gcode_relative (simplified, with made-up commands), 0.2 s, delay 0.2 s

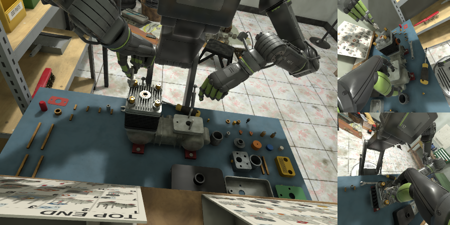R 431 -189 286, -4 3 -100, -76 64 5, 0, tips 15 37 124, 17 58 125, 7 45 63, -10 43 56, -22 42 51. L 371 73 182, 0 0 -100, -31 95 0, 39, tips 15 -10 124, 15 -84 125, 7 -43 74, -10 -40 66, -21 -39 60. Base. Camera 892 -154 662, -66 13 -74, -1 98 18

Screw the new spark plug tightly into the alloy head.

T1 G91 G1 X-0.5 Y8.0 Z-9.9 A0.0 B-0.1 C-0.3 S0.6
